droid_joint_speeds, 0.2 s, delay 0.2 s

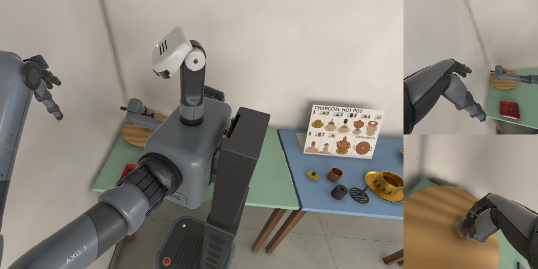R joints 11 17 -11 94 -19 -106 92, 520 -377 854, 0 0 -100, 6 -100 0, 26, tips 17 25 124, 25 67 125, 6 67 124, -14 43 56. L joints 37 96 26 129 131 -76 32, 362 150 1380, 0 -33 -94, -77 61 -21, 96, tips 17 13 122, 29 -106 123, 6 -107 125, -18 -107 121. Torso joints 696. Base. Camera -134 415 1678, 25 -69 -68, -92 -39 5

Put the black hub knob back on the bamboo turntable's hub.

[-0.57, 0.56, -0.14, 0.72, 0.56, 1.00, -1.22, 0.67, 0.001, -0.013, 0.001, 0.000, 0.015, 0.000, 0.000, 0.015, 0.001, 0.000, 0.000, 0.000, 0.03, 0.03, -0.02, 0.00, 0.02, 0.02, 0.00, 0.00, 0.000, 0.000, 0.000, 0.000, 0.000, 0.000, 0.000, 0.000, 0.000, 0.000, 0.000, 0.000, -0.001, 0.000, 0.000, 0.00]
